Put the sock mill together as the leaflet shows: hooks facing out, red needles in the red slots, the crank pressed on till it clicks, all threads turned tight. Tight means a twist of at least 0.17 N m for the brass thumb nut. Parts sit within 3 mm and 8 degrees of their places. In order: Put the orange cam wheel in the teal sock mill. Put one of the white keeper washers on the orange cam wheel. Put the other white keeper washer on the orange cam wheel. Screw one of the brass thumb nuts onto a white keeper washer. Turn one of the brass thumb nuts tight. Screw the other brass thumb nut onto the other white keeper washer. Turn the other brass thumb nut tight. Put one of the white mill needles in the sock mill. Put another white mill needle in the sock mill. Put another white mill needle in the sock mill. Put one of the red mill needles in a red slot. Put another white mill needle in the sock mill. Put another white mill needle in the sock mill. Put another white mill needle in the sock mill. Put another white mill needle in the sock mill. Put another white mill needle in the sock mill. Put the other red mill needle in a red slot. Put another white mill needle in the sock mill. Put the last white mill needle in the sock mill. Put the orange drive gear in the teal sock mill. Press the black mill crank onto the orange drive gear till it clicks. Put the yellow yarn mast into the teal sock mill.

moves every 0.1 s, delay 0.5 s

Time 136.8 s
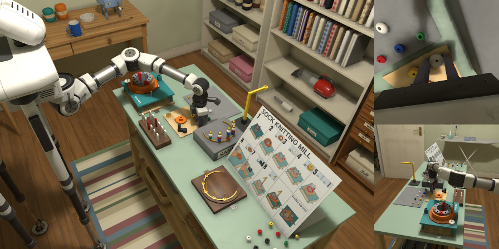C544 R514763529499600499526499403031e434692568

R463479539499510500500
R461482542499512501500
R460483542500513501500
R459483542500514501500
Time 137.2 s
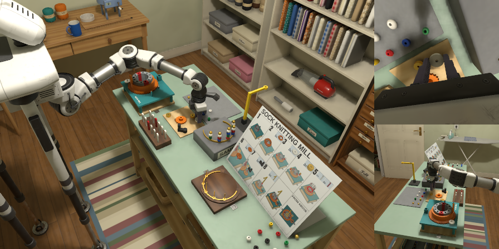C544 R511756532500600499524500403031e432689569

R459483542500514501500
R460483542500513501500
R460483542500513501500
R461484541500512500500
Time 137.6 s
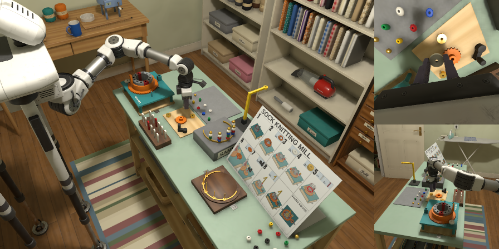C544 R495747549500600499509499400031e414683582

R463486539500510500500
R469494532500507501500
R478505523500504501500
R487513514
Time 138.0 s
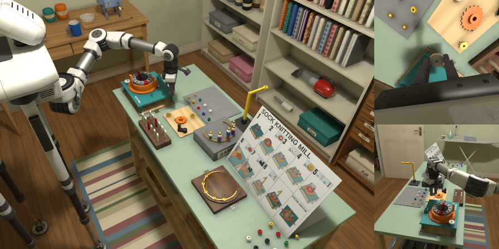C544 R478739566500600499489499401031e394679590

R494514506
R499511501
hold
hold
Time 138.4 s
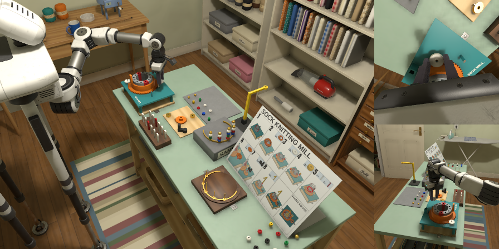C544 R463735581500600499475499403030e375679594

hold
R500501500
R500502500
R500503500
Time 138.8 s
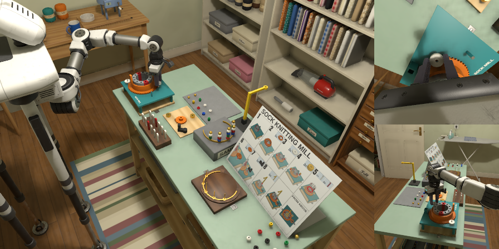C544 R461740584500600499475499403030e371681595

R500505500
R500508500
R500510500
R500508500
R500505500
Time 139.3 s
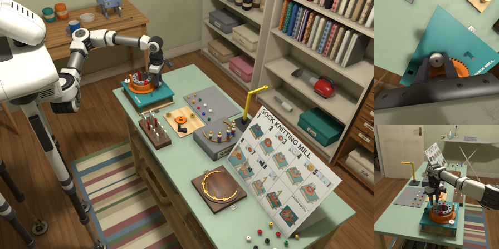C544 R461741584500600499475499403030e372682595

R500503500
hold
hold
R500501500500500500511
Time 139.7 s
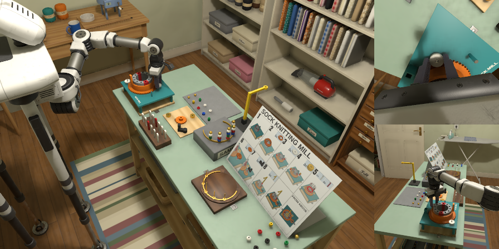C544 R461744584500600499475499403030e372683596

hold
hold
hold
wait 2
R500494500e501500500
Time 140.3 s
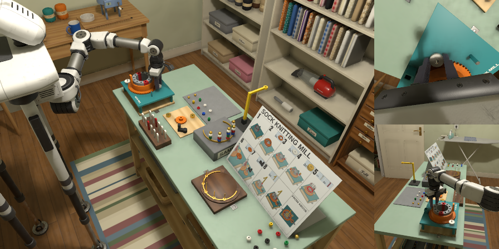C544 R461745584500600499475499403030e372684596

R500485499e500496499
R503480493500497500500e503491497
R507481482500491500500
R510488470500482500500
R512495463500472500500
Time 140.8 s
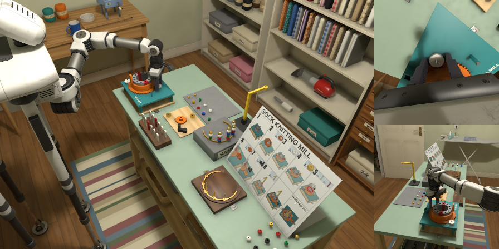C544 R461745584500600499475499403041e372684596

R514501459500466500500e523500497
R514503459500464500500e525503497
R514505460500463500500e525499495
R513508460500463500500e527505495
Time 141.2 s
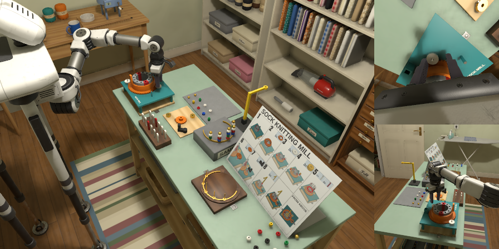C544 R463738579500600499484499401041e373680595

R513514462500463500500e527508495
R512522467499464500500
R509527475500470500500
R505531485500480500500
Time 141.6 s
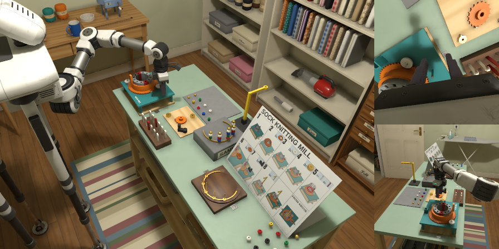C544 R469738562500600499533499406041e383678593

R502528493500489499500
R501521498
R500511499
R500504500500500500500
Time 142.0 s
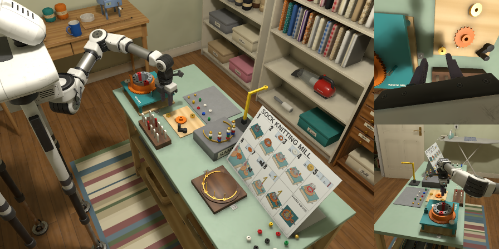C544 R474745546499600499577500436041e394680590

R500501500
hold
hold
R500503500500500500494
